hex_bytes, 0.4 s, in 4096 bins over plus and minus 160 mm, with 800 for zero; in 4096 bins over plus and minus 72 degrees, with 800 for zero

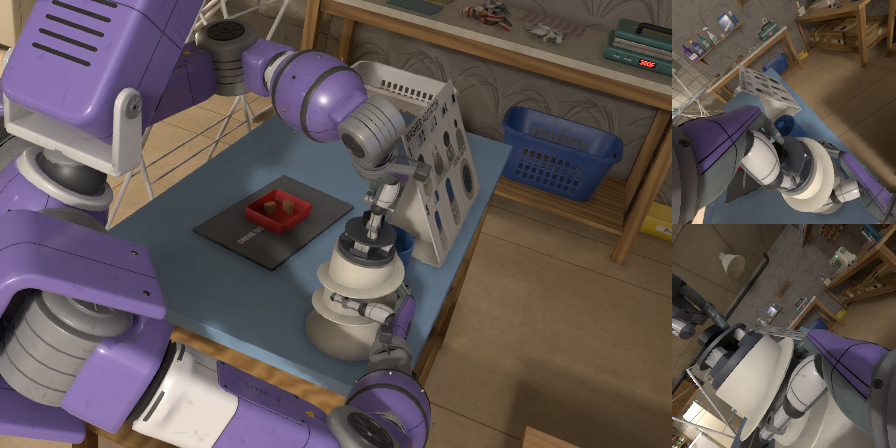R 173 692 950, -61 1 79, 79 -10 61, 96, tips 14 -15 122, 21 104 125, 4 100 127, -13 116 116. L 169 559 934, 0 100 -1, -41 -1 -91, 31, tips 15 -17 124, 14 -84 126, 7 -43 74, -10 -41 66. Base. Camera 807, 9 52 85, 98 -17 0

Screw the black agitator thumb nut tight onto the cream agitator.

80080080080080080017C80F7FA8038008008008008008008008008007499308048048066C3B7E80080080080F83D7F5800800800800800800800800800
